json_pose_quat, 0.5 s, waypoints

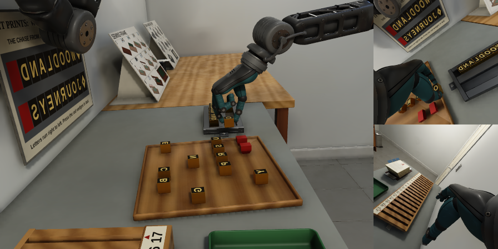R 531 -330 1217, 0 0 -100, 100 0 0, 96, tips 15 -12 123, 21 106 124, 4 106 125, -13 107 122. L 141 1 942, 0 1 -100, -5 100 1, 8, tips 15 -31 124, 16 -64 125, 7 -45 63, -10 -43 56. Camera 894 -45 1213, -93 -8 -35, -5 100 -8
{"right": {"position": [0.531, -0.330, 1.217], "rotation": [0.001, -0.707, -0.707, 0.000], "gripper": 0.096, "thumb": [0.015, -0.012, 0.123], "index": [0.021, 0.106, 0.124], "middle": [0.004, 0.106, 0.125], "ring": [-0.013, 0.107, 0.122]}, "left": {"position": [0.141, 0.001, 0.942], "rotation": [0.001, 0.025, -1.000, -0.004], "gripper": 0.008, "thumb": [0.015, -0.031, 0.124], "index": [0.016, -0.064, 0.125], "middle": [0.007, -0.045, 0.063], "ring": [-0.010, -0.043, 0.056]}}

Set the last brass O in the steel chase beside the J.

{"right": {"position": [0.531, -0.331, 1.217]}, "left": {"position": [0.015, 0.008, 0.943], "rotation": [0.003, 0.011, -1.000, -0.002], "gripper": 0.000, "thumb": [0.018, -0.052, 0.116], "index": [0.018, -0.044, 0.117]}}
